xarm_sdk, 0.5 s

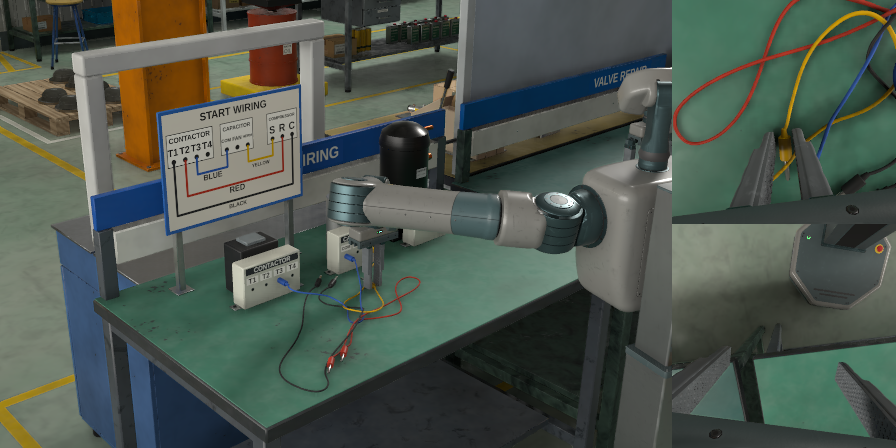R 343 -279 256, 0 0 -100, 0 100 0, 128. L 555 419 17, 0 0 -100, -21 98 0, 22. Base. Camera -1347 1407 1066, 84 -39 -38, -42 -91 0
right.set_servo_cartesian([342.6, -279.0, 256.2, 179.9, -0.1, 180.0])
right.set_gripper_position(850)
left.set_servo_cartesian([555.5, 418.6, 16.9, 179.8, -0.1, -167.7])
left.set_gripper_position(143)
base.move(0.0, 0.0, 0.0)

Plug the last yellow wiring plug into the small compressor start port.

right.set_servo_cartesian([342.8, -278.8, 256.2, 179.9, -0.1, 180.0])
left.set_servo_cartesian([555.5, 419.2, 16.9, 179.8, -0.1, -167.7])
left.set_gripper_position(0)
base.move(0.2, 0.1, 0.0)
